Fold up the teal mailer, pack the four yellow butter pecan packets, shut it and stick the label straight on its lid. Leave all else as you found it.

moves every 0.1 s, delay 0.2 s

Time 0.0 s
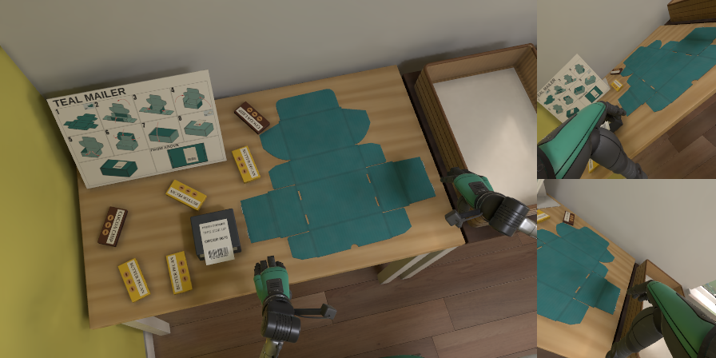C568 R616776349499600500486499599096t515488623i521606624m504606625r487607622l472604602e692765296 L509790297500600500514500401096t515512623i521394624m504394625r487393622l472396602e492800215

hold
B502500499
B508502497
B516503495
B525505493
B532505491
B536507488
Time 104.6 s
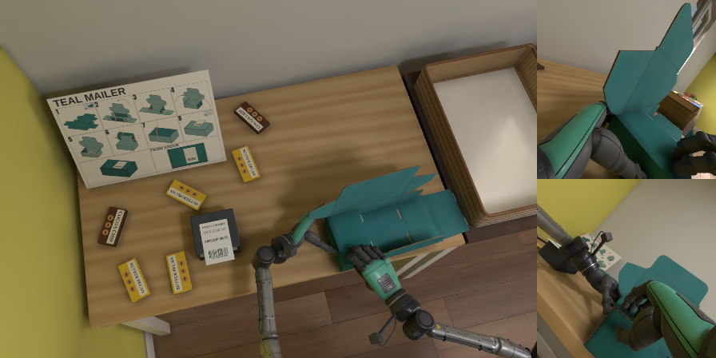C568 R560810319459572556460430560032t515522624i521569625m504570625r487565622l473566610e672804254 L548816340591540495490512401096t514511623i521396625m504400626r487400622l472401605e513789237

R507507505483498509500m500499500r500499500 Lt500496501i499501500m500498500
R507510507482497506500t499501500m500499500 Lt500497501i499501500m500498500
R506513509481496502500m500499500r499496500e511486518 Lt500499500
R506517510480494499500t500501500r499495500 Li500501500
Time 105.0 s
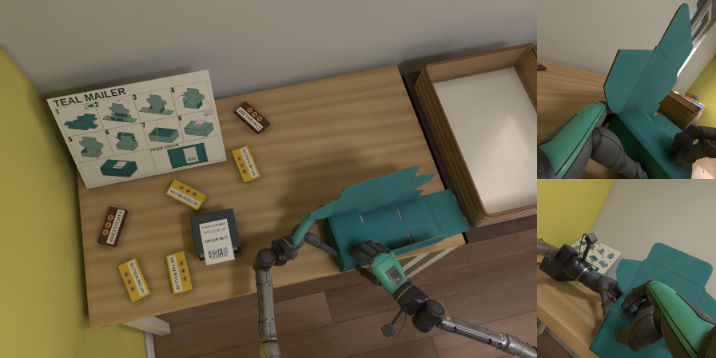C568 R562808319448575540466439571033t515521624i521569626m504570625r488569621l473567610e675803256 L548816339591541497491512401096t515510624i521395624m504398626r487400622l472401605e512789236

R503510509480493499500
R503508507481492497500t499498500i500502500m500503500r500503500l500503500 Lt500495502i500503502m500503500r500504500l500502501
R503509506484490496500t498496500i500504500m500505500r500505500l500504500 Lr500505500l500503502
R502511506486488495500i500505500m500504500
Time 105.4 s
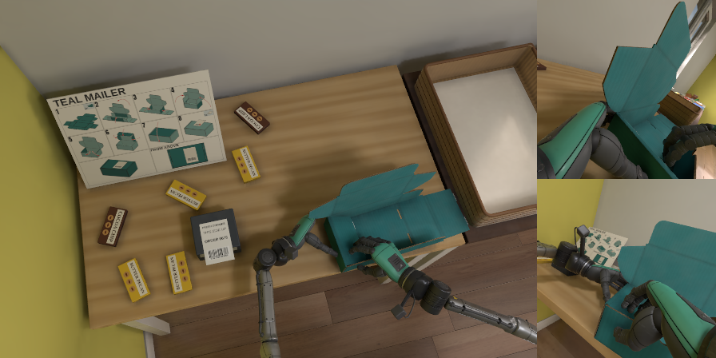C568 R563813321446583515459459581035t516520625i521570626m504570625r487565621l473568610e679795265 L548817339591541497491512401096t515512623i521395624m504398626r487401622l472401605e512790236

R501513506488486494500
R500513506490484493500i500504500m500501500r500502500l500502500
R499512504491484493500t500495500i499510499m500506500r500511500l500512500
R498510502493485493500t500499500i499506499m500503500r500508500l500508500 L502501500
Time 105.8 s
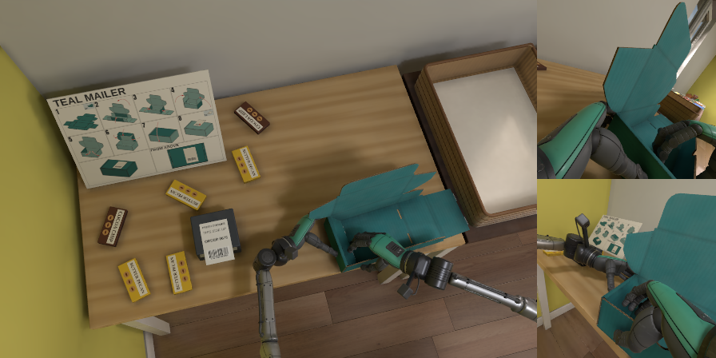C568 R564817323453588491441476577043t515517625i521575626m504574625r487570622l473571610e679784273 L548816339591541497491512401096t515512623i521396624m504400626r487405622l472404606e512790236

R496507499494489495500t500494500i500511499m500507500r500511500l500509499
R494505497496493496500t500493499i501513499m500508500r500509500l500508499 L502501501500498499500
R492504495497496497500t500492499i501514500 L502501502
R490503494497497497500i502515500
